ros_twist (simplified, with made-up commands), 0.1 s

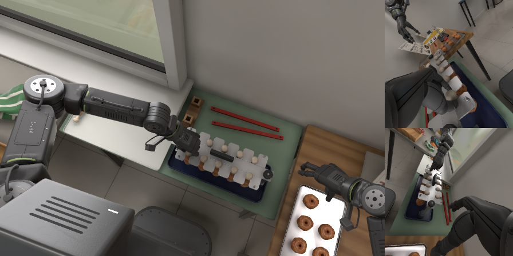R 410 -378 1033, 0 0 -100, 50 86 0, 81, tips 13 -11 103, 20 88 105, 5 90 105, -9 34 55, -18 33 50. L 393 -6 921, 0 0 -100, 0 100 0, 12, tips 12 -23 104, 13 -56 105, 5 -37 54, -8 -36 48, -18 -35 44. Base. Camera 159 -131 1839, 32 15 -93, 38 -92 -2

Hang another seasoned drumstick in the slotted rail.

right_twist: {linear: {x: 0.000, y: 0.000, z: 0.000}, angular: {x: 0.00, y: 0.00, z: 0.00}}
right_gripper: {position: 0.081}
right_thumb: {thumb_x: 0.000, thumb_y: 0.000, thumb_z: 0.000}
right_index: {index_x: 0.000, index_y: 0.000, index_z: 0.000}
right_middle: {middle_x: 0.000, middle_y: 0.000, middle_z: 0.000}
right_ring: {ring_x: 0.000, ring_y: 0.000, ring_z: 0.000}
right_little: {little_x: 0.000, little_y: 0.000, little_z: 0.000}
left_twist: {linear: {x: 0.000, y: 0.000, z: 0.000}, angular: {x: 0.00, y: 0.00, z: 0.00}}
left_gripper: {position: 0.017}
left_thumb: {thumb_x: 0.000, thumb_y: 0.015, thumb_z: -0.001}
left_index: {index_x: 0.000, index_y: -0.012, index_z: 0.000}
left_middle: {middle_x: 0.000, middle_y: 0.000, middle_z: 0.000}
left_ring: {ring_x: 0.000, ring_y: 0.000, ring_z: 0.000}
left_little: {little_x: 0.000, little_y: 0.000, little_z: 0.000}
cmd_vel: {linear: {x: 0.000, y: 0.000}, angular: {z: 0.00}}
